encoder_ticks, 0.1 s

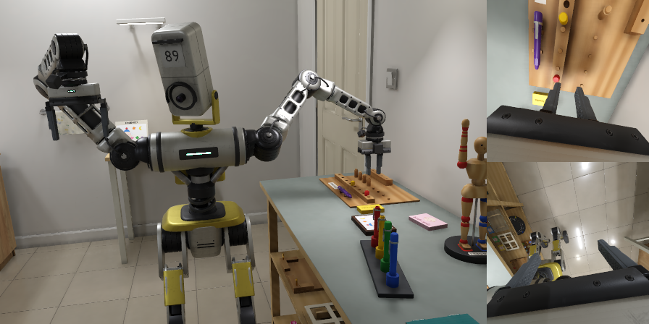R joints 8 139 27 102 -33 105 -151, 282 -289 398, 0 0 -100, 0 -100 0, 110. L joints 42 147 -106 84 -38 60 -87, -100 657 117, 1 0 -100, 5 100 0, 28. Torso joints 333. Base. Camera 1336 -9 559, -96 11 -24, 13 99 -5
2137,3628,2352,3206,1677,3239,328,110,2531,3716,840,2999,1616,2729,1058,28,333,0,0,2048

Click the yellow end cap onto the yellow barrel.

2139,3628,2353,3205,1678,3241,329,110,2467,3718,710,2975,1783,2684,883,28,332,0,0,2048
